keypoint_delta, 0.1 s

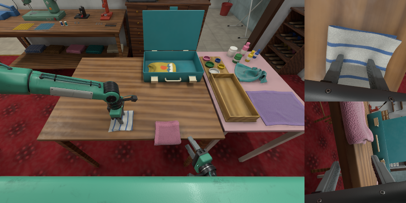R 182 633 236, -35 20 92, 0 -98 21, 60. L -166 615 370, 5 100 0, 1 0 -100, 45. Base. Head 0 52. Camera 635, 0 79 62, 100 0 0

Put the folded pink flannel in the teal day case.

R500500500 L500500500500500501500500501 B500500500
